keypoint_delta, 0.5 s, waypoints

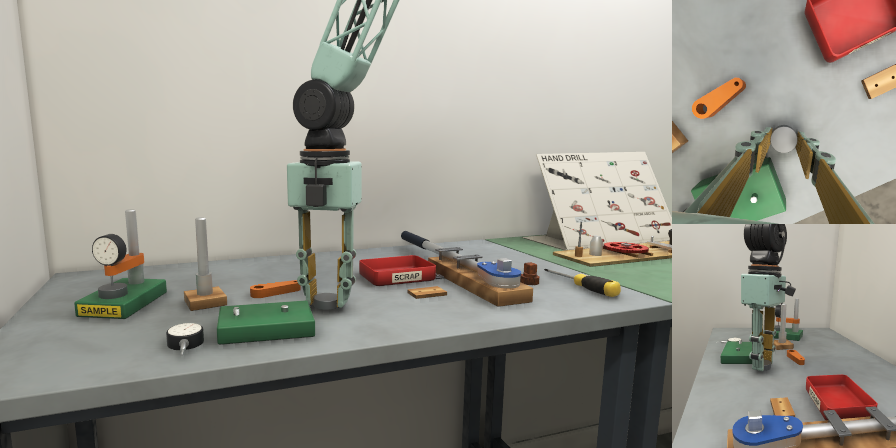R -20 283 865, 0 100 0, 96 0 -29, 48. Camera 317, 0 18 98, 100 1 0

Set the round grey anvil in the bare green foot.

R463438450507500484494500515
